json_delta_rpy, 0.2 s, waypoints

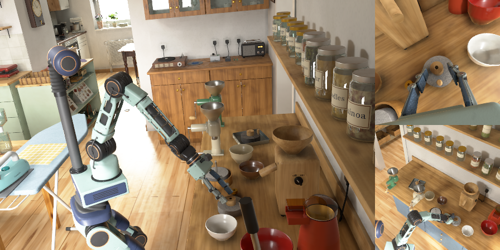R 406 -478 73, 42 -52 -74, -78 -62 0, 62. Base. Camera -243 -1620 929, 38 85 -38, 89 -44 -10

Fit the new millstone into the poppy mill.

{"arm": {"position": {"x": 6.6, "y": -9.2, "z": -13.6}, "rotation": {"roll": 0.0, "pitch": -0.1, "yaw": 0.5}, "grip": 0.39}, "base": {"forward": 0.1, "left": 0.5, "turn_left": 0.0}}
